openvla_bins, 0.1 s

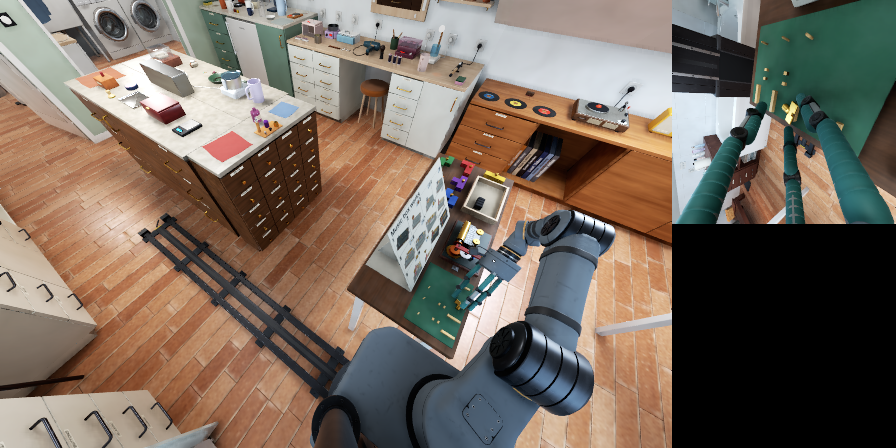R 438 267 768, -54 80 25, -39 -50 78, 54. Base. Camera 822, 0 -57 -82

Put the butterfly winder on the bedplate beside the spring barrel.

127 129 129 128 128 128 107 128 128 128
